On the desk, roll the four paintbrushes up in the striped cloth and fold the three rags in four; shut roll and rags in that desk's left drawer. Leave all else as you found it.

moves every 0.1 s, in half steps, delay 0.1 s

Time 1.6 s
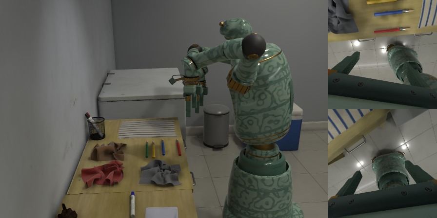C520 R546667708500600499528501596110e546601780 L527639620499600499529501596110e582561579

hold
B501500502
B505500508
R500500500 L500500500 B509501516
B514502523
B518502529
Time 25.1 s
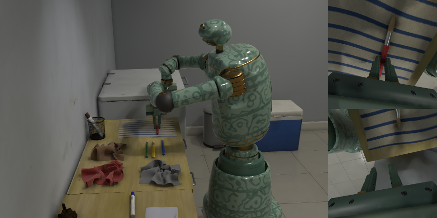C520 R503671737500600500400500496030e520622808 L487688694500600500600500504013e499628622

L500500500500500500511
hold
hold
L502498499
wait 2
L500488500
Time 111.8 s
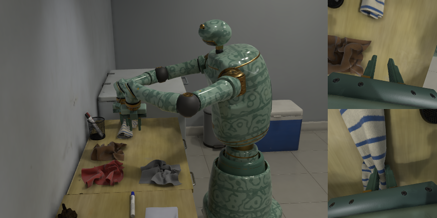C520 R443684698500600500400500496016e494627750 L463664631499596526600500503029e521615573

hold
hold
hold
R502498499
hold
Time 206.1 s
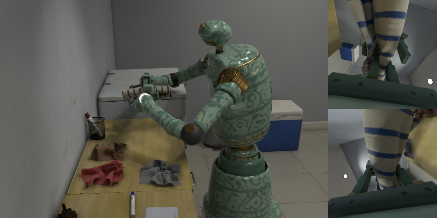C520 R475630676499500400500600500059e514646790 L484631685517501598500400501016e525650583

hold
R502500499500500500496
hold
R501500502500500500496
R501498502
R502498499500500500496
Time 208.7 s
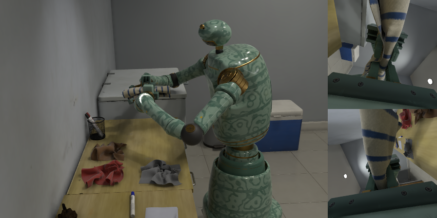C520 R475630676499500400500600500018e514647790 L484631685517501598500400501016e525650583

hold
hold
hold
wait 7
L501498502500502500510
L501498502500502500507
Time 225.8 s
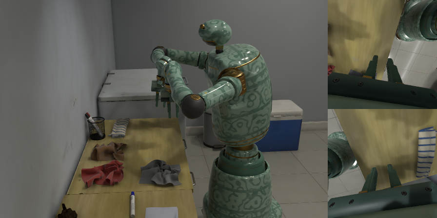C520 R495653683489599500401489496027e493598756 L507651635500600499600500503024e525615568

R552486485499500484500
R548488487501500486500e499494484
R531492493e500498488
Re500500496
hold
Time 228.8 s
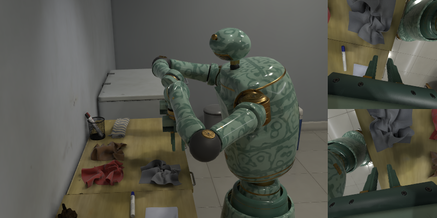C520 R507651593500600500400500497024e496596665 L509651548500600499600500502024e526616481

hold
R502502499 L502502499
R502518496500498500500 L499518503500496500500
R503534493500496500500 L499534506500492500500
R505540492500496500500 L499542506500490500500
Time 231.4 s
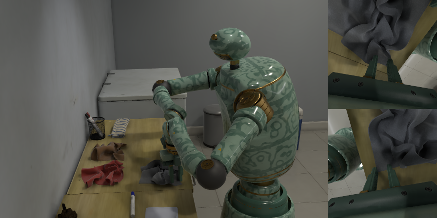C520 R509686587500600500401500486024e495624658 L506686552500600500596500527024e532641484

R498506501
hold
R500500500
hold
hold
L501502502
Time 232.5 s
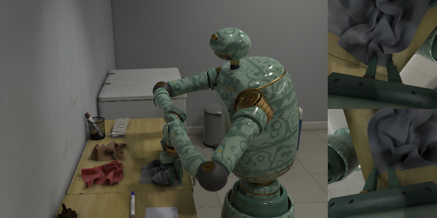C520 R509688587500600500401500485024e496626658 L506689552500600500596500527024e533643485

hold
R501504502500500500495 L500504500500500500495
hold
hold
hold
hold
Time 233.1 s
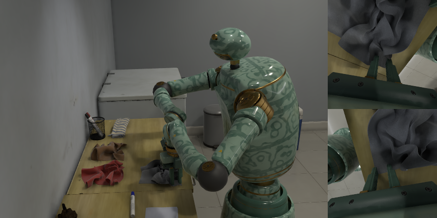C520 R509688587500600500401499485024e496626658 L506689552499600500596501527019e533643485

hold
R502504499502500499495 L503504501501500497496
hold
hold
L502504499500500500500
R501504502500500500496 L502504499500500500495
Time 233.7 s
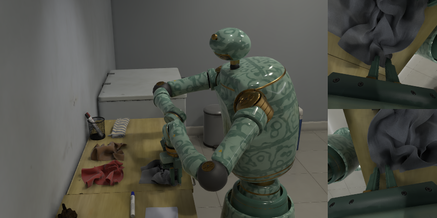C520 R509688587500600500401500485015e496625658 L506689552500600500596500527016e533643485

hold
R503506501500500500496 L503502501500500500497
hold
R501504502 L500504500499500498497
hold
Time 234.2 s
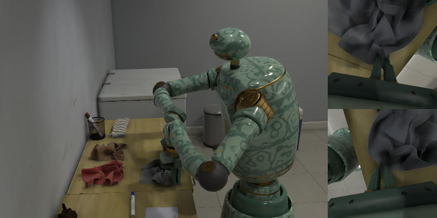C520 R509688587499600500401499485011e496626658 L506689552499600500596501527008e533643485

R503504501499500498497 L500504500500500500497
hold
hold
R500504500502500499500 L502504499500500500505
hold
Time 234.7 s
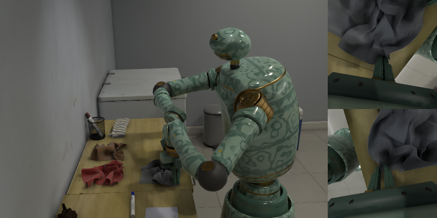C520 R509688587500600499401500485010e496626658 L506689552500600500596500527002e533643485

R503506501
hold
hold
R501504502500500500496
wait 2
R502504499502500499497
R502504499502500499497
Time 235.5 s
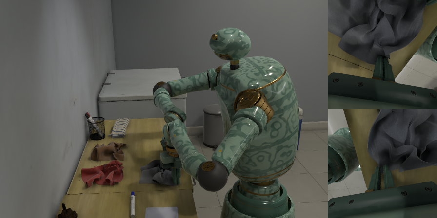C520 R509688587500600500401499485009e496626658 L506689552500600500596500527002e533643485

R501504502500500500497
R501506502500500500497
R501506502500500500497
hold
R500504500502500499497
hold
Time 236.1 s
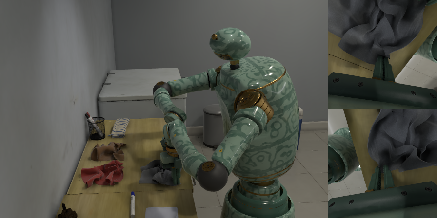C520 R509688587499600500401499485009e496626658 L506689552500600500596500527002e533643485

R501506502500500500497
R501506502500500500497
R500500500
R500498500
R501496502500500500503
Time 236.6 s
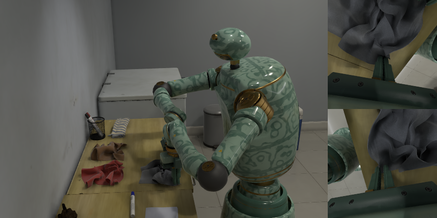C520 R509688587500600500401500485009e496625658 L506689552500600500596500527002e533643485

R501492502
R500490500500500500514
R496494498
R493498497500500500513
R493500497
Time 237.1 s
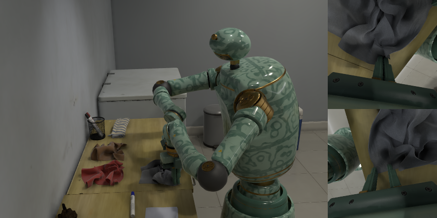C520 R509687587500600500401500485026e496624658 L506689552500600500596500527002e533643485

R493500497
R496500498
R499502498
hold
R500502500
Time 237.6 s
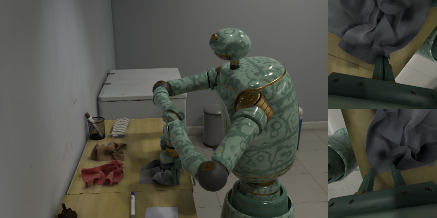C520 R507687586500600500401500485039e496624657 L506689552500600500596500527002e533643485

R500502500
hold
hold
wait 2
R500502500
R500506500
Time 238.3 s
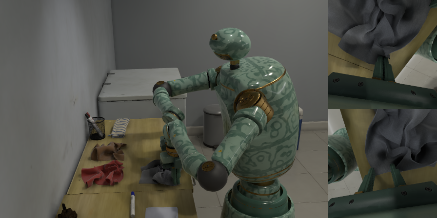C520 R507687586500600500401500485039e496625657 L506689552500600500596500527002e533643485

R501506502
R501504502
R502506499
hold
hold
R500504500500500500495
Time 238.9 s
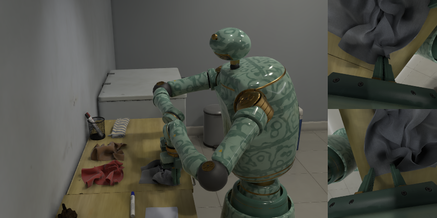C520 R507688586500600500401500485039e496625657 L506689552500600500596500527002e533643485

hold
hold
hold
R501504502500500500496
hold
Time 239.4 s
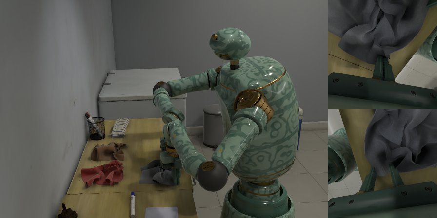C520 R507688586500600500401500485030e496625657 L506689552500600500596500527002e533643485

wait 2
R500506500502500499496
hold
R500504500500500500500
hold
R501504502500500500496
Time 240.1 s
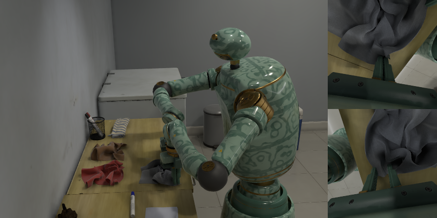C520 R507688586500600500401500485026e496625657 L506689552500600500596500527002e533643485

hold
hold
R502506499
R502506499500500500496
hold
R501504502
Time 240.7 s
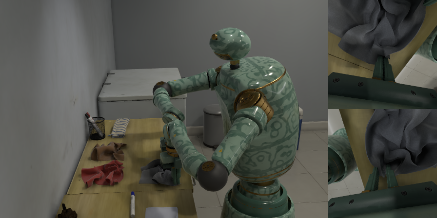C520 R507688586500600500401500485019e496625657 L506689552500600500596501527002e533643485

hold
R500504500500500500496
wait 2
R500506500
R500506500502500499496
hold
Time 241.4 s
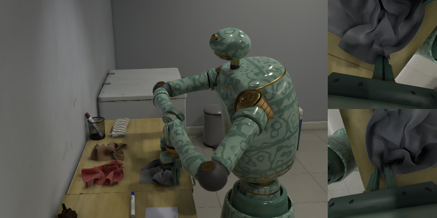C520 R507688586500600500401500485015e496625658 L506689552500600500596500527002e533643485

R501504502500500500500
hold
R500504500500500500497
hold
R501506502500500500503
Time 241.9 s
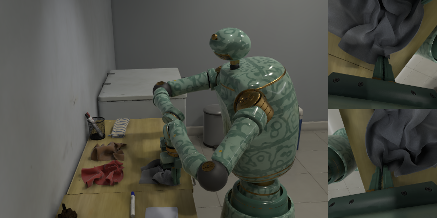C520 R507688586500600500401500485006e496625657 L506689552500600500596500527002e533643485

hold
R500504500500500500497
hold
hold
R503506501502500499504
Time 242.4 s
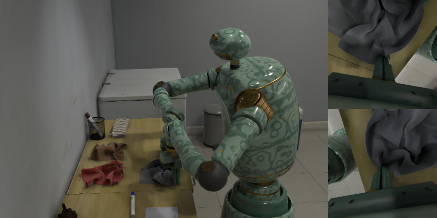C520 R507688586500600500401500485003e496625658 L506689552500600500596500527002e533643485

R503504501502500499497
hold
R500506500
hold
R500504500
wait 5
R498488504500502500500 L498488501502502499492
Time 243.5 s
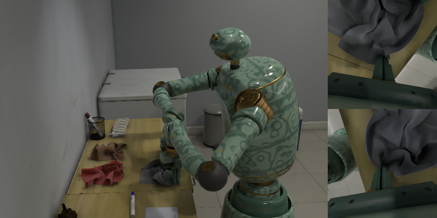C520 R507688586500600500401500485003e496625657 L506689552500600500596500527002e533643485

R495472508500504500500 L497472502501506497500
R494462509498506501500 L495462503500510500500
R496460509500506500500 L495462503500510500500
R494458509500506500500 L493460504500508500500
R492458510500506500500 L491458505499508498500
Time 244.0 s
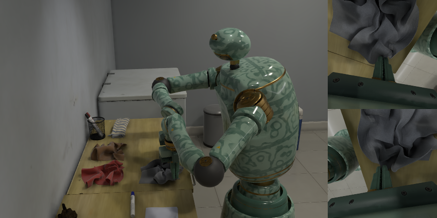C520 R506681588500600500401500489002e495619660 L505682552500600500598500521002e530638485

R492454517 L491454508499508498500
R489450521500502500500 L489452509500508500500
R488448522500504500500 L487448510500508500500
R488446522 L486446511500508500500
R488446522502502499500 L487446513500506500500e478468514
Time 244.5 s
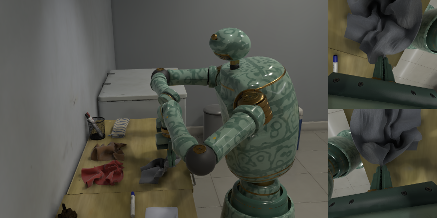C520 R503668592500600500400500493002e494609665 L502669554501600500599499513002e523629487

R486446523500504500500e505466523 L488446512500506500500
R486446523500504500500e506468525 L486446511500508500500
R487446525e507466524 L487446513500508500500
R489444523500502500500e509462523 L488446512500506500500
R490446522500504500500e510464520 L491448512500506500500
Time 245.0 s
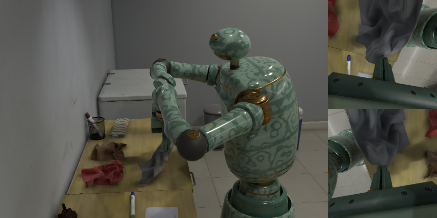C520 R499653599500600500400500495002e496599672 L498654558501600500600499507002e518618490

R492448521 L492450514
R496450521 L495450515
R499452522 L499452514e495444510
R501452521 L501452516
R501452521 L501452516
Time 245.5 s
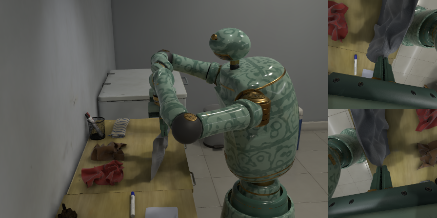C520 R497639605500600499400500497002e499589677 L496640561501600500600499504002e514605494

R501452521 L499452514
R501452521 L499452514
R501452521 L501452516
R501452521 L501452516e505448516
R500454519 L501454516
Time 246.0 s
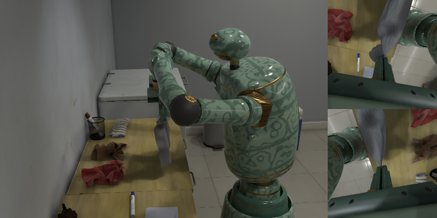C520 R497626610500600500400500496002e503581682 L496627566501600500600499504002e514593498

R502470511 L502470511
L502490503
R500500500
hold
hold
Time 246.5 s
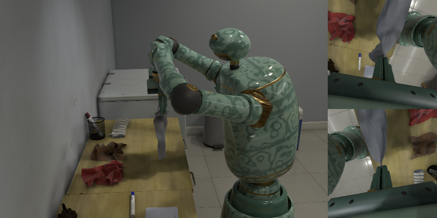C520 R497620613500600500400500497002e506577684 L496621568501600500600499504002e514586501

hold
hold
hold
hold
hold
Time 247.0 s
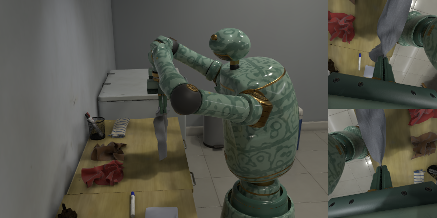C520 R497620613500600500400500497002e506577684 L496621568501600500600499504002e514586501

hold
hold
hold
hold
hold
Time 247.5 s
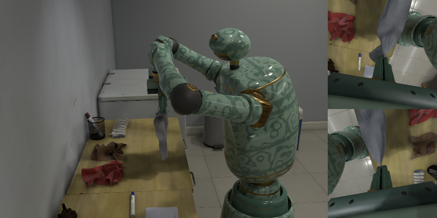C520 R497620613500600500400500497002e506577684 L496621568501600500600499504002e514586501

hold
hold
hold
hold
hold
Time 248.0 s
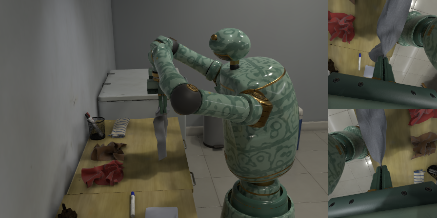C520 R497620613500600500400500497002e506577684 L496621568501600500600499504002e514586501

hold
hold
hold
hold
hold
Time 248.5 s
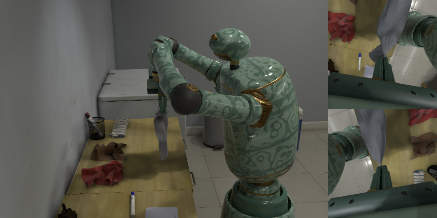C520 R497620613500600500400500497002e506577684 L496621568501600500600499504002e514586501

hold
hold
R503500501 L502500499
R505502504 L505502497
R506504506 L509504495
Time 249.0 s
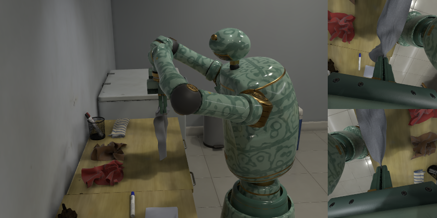C520 R497620613500600500400500497002e506577684 L496621568501600500600499504002e514587501

R506504506 L509506495
R506504506 L507506493
R506506506 L507504493
R508506505 L509504495
R508504505 L508504498
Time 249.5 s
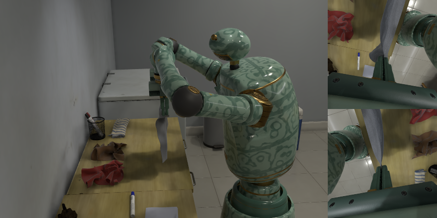C520 R498622614500600500400500497002e506578686 L498622566501600500600499504002e515588499

R507504503 L506504499
R505504504 L506506499
R505506504 L507506496
R507506503 L507504496
R500498500 L500498500
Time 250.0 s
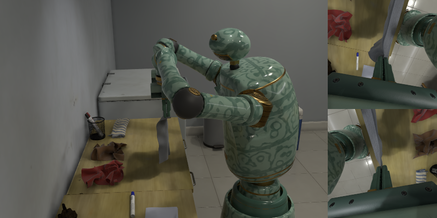C520 R499623615500600500400500497002e506579687 L499624565501600500600499504002e516589497

hold
hold
hold
R503498501
hold
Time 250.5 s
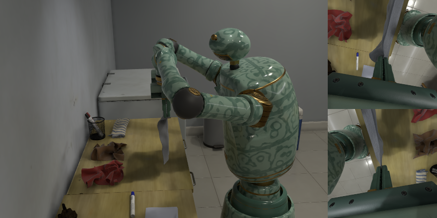C520 R499623615500600500400500497002e506578687 L499624566501600500600499504002e516589497

hold
hold
hold
hold
hold
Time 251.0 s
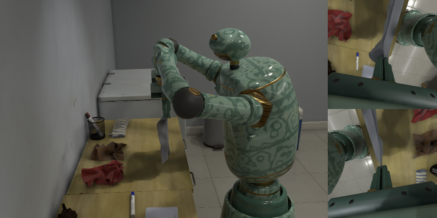C520 R499623615500600500400500497002e506578687 L499624566501600500600499504002e516589497

hold
hold
hold
hold
hold
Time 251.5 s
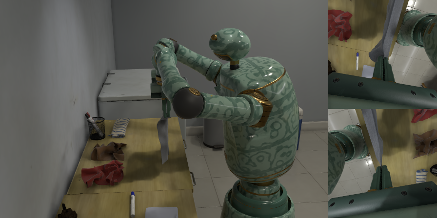C520 R499623615500600500400500497002e506578687 L499624566501600500600499504002e516589497

R504512500 L504512500
R507526500 L507526500498502501500
R509532499502500499500 L507532500
R507530500 L507530500
R504530500 L504530500
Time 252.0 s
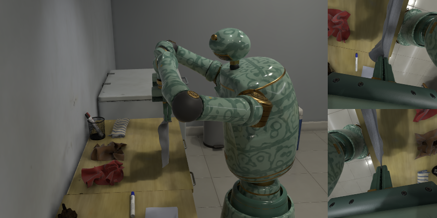C520 R500628615500600500400500497002e505581687 L500629566500600500600500503002e515592497

R498532501500502500500 L498532501
R487534501 L487532501501502502500
R477534500 L477534500
R468534498 L468536498
R464536499 L464536499
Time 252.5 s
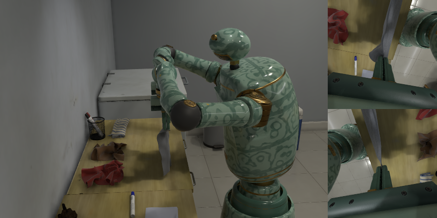C520 R498637615501600500400501497002e502587687 L498638566500600500600500502002e513599497

R463534501 L462532500
R465532500 L462530500e491536508
R465530500 L465530500e492536510
R464530499 L464530499e494532509
R465530500 L464528499e494530509
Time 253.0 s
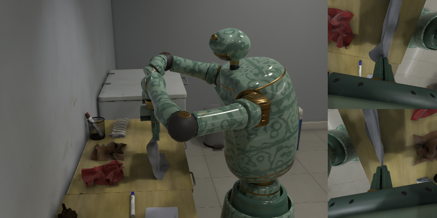C520 R488646615501600500400501497002e500596686 L487647565500600500600500502002e511608499

R465530500 L465530500
R465530500 L465530500
R468528498 L467526499
R471526499 L471524499
R474524500 L474524500
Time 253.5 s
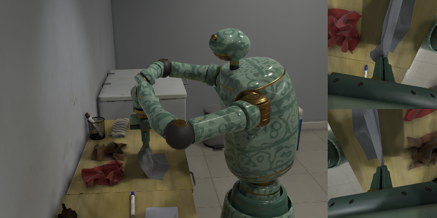C520 R478655614501600500400501497002e498604684 L477656565500600500600500502002e509616502

R477522500 L475524501
R477522500 L477522500
R477522500 L477522500
R479522501 L477522500
R478522502 L478522499
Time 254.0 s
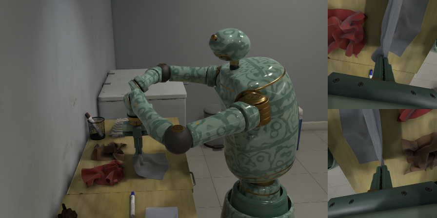C520 R471662614501600500400501497002e497609682 L470662565500600500600500502002e508621505

R479520501 L480520498
R487514498 L487512498
R497504499
hold
hold
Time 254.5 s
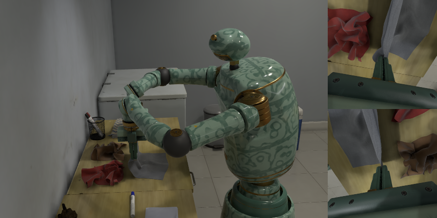C520 R466666614500600500400500497002e496613680 L466667565500600500600500502002e508625507

hold
R513502499 L509504499
R525506499 L518506498
R529508498 L521508496
R529508498e502510508 L521508496
